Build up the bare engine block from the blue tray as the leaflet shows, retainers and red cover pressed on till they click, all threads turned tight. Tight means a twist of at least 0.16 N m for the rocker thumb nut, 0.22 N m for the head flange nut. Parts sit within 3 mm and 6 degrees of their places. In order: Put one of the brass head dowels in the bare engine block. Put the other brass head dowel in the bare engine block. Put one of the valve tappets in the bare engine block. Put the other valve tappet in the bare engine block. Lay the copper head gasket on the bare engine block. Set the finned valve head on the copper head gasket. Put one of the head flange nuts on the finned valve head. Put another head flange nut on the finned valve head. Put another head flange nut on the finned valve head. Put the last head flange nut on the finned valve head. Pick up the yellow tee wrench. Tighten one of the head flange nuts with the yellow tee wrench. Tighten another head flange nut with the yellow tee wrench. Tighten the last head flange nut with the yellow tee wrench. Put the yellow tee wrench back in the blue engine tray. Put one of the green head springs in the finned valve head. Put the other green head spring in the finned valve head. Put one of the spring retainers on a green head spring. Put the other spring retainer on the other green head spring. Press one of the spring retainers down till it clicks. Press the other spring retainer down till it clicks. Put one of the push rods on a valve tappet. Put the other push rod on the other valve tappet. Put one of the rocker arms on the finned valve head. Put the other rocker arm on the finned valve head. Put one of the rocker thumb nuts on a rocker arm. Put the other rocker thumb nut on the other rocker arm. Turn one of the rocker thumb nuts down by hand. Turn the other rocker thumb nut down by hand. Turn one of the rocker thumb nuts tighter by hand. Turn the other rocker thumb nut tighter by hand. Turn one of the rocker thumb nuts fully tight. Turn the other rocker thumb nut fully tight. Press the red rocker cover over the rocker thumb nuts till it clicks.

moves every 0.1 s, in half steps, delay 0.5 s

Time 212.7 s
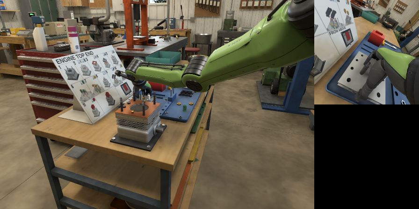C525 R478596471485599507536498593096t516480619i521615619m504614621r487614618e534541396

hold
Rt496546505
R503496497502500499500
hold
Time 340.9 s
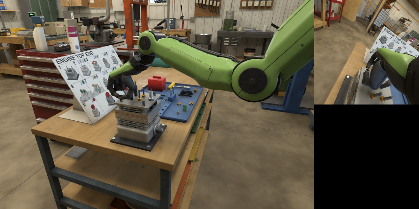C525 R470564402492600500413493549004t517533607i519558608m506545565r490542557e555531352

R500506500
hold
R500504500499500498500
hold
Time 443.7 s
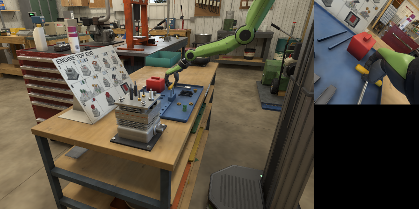C525 R521599536498600501404498527014t516532624i521561625m504560625r488558622e611523514

Rt500523491i499486495
Rt500522492i499487496m500493497r501496498
hold
Rt500521493i499488496r501497499
Rt499520493m501494497
R501500502t499519493i499489496
R501502502
Rt499520493
Rt500524491i500487495m500493497
Rt500526490i500486495
Rt500527490m500492497
R501498502i499485495r500496499
R501490502
R500478500t500525490i500485494
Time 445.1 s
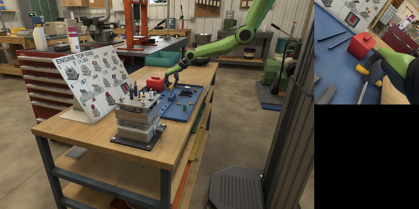C525 R521599536497600501404497527014t516531624i521561625m504559625r488558622e611523514

R500464500t499523492i500486495m501493497
R500456500t499521493i500488496m501494497
R500454500t499520493i499489496
R499464498t499519494i500490497m500495498
Rt499518494i500491497m500496498
R498494501t499520493
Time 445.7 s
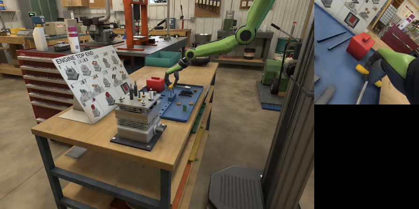C525 R521596537498600500404498527014t516531624i521560625m504559626r487557622e613523513

hold
hold
Rt499522492i499489496m500495498
hold
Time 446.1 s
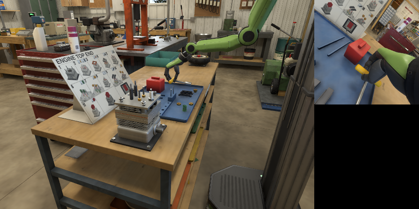C525 R521589537497600500404497527015t516530624i521560625m504559625r487557622e615524512

hold
R500482500t499523492
R500464500
R500446500
R502436499
R502430499
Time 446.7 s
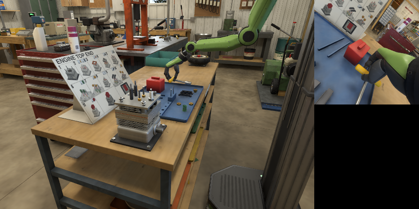C525 R521588537497600500404497527014t515530624i521560625m504559625r487557622e615524512

R500428500500498500500
R498426501t500522492
R498426501
R500430500
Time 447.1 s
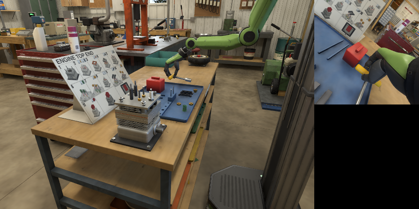C525 R521581537497600500404497527014t515530624i521560625m504559625r487557622e616524512

R500436500499498498500
R500448500
R500462500
R500480500
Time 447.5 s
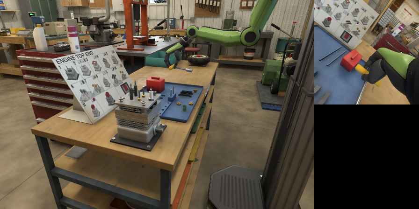C525 R521564537497600500404497526014t515530624i521560625m504559625r487557622e616524511

hold
hold
hold
B500500505
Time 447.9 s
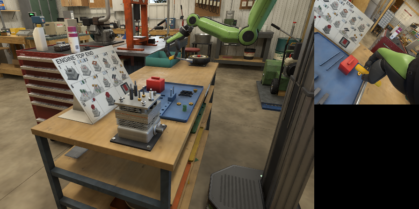C525 R521553537497600500403497525014t515530624i521560625m504559625r487557622e614524512

B500500515
B500500528
R499498498 B500500538
B500500548
R499498498 B500500556
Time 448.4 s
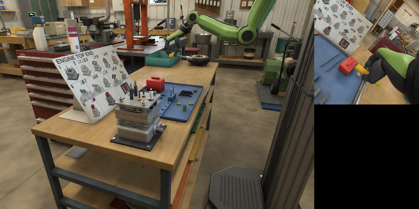C525 R521551536498600500403498525014t515530624i521560625m504559625r487557622e613524512

B500500564
B500500570
B500500575
B500500578
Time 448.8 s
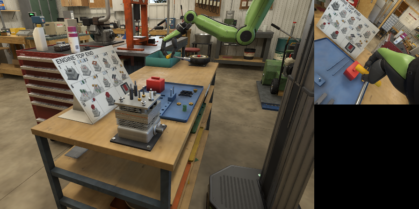C525 R514551523498600500401498515014t515530624i521560625m504559625r487557622e608524508

R499498498 B500500580
B500500581
B500500580
B500500576
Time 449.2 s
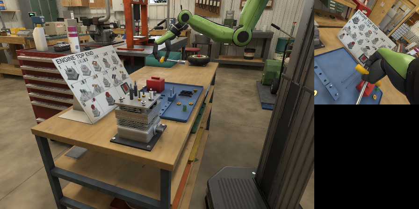C525 R505551499498600499400498497014t515530624i521560625m504559625r487557622e601524503

B500500572
B500500566
B500500559
R501500502 B500500550
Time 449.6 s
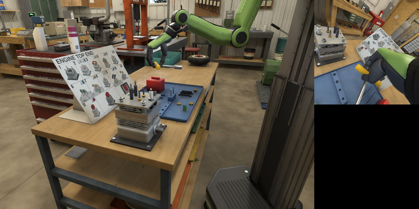C525 R500551461498600499404498471014t515530624i521560625m504559625r487557622e591523489

B500500541
B500500530
R501498502 B500500519
B500500508
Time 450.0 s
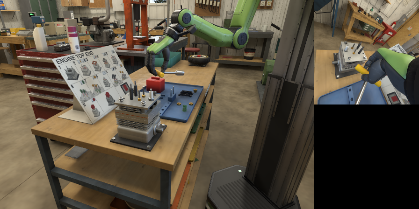C525 R503551433498600498412498452014t515530624i521560625m504559625r487557622e587523478

R501498504
hold
hold
hold
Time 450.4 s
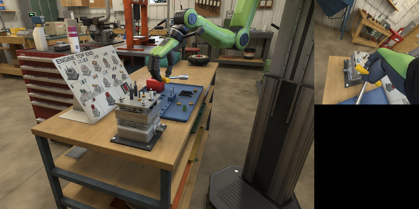C525 R506551420498600498417498444014t515530624i521560625m504559625r487557622e585524473

R502490499497500505500
R503480501493500511500t499522492m500496499r501496498
R505470503489502518500
R508462504486502521500
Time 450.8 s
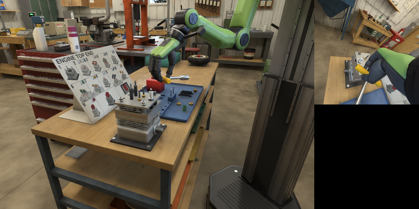C525 R506551420498600498417498444014t515530624i521560625m504559625r487557622e585524473

R510458505485502524500t499521493
R511454507485502524500
R511454509486502521500t499519493i500490496r500497499
R511454509488502521500
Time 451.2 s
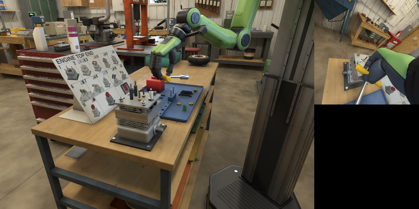C525 R506548420493600495417491444014t515530624i521560625m504559626r488557622e587524474

R509462508489502518500t499519494m500497499
R508472506492502513500t500523492m500496498
R506484504t500525491i499488496
hold
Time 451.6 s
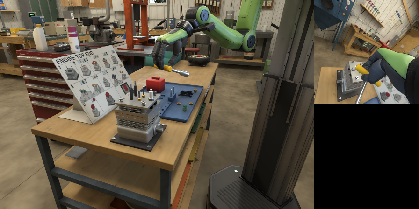C525 R508539421476596484420471448014t515530624i521560625m504559626r488557621e595526478

Rm501495498
hold
hold
hold
